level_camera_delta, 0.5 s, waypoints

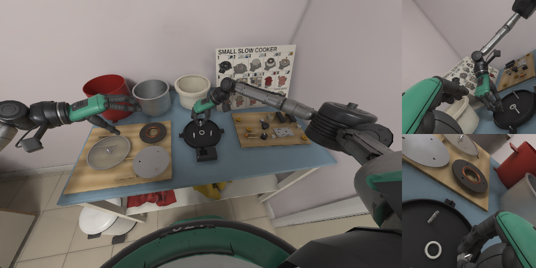R 3 477 449, -4 100 0, -100 -4 2, 6, tips 16 35 124, 24 55 126, 6 57 125, -10 43 56, -22 42 51. L -242 322 309, 52 81 28, -71 59 -38, 96, tips 15 12 123, 21 -106 124, 4 -106 125, -13 -107 122, -28 -104 102. Base. Head -9 48. Camera 514, 1 79 62, 100 -1 0

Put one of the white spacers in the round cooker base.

R500511499500500500494t501509497i498493498m500496499r500500500l500500500 L500500500
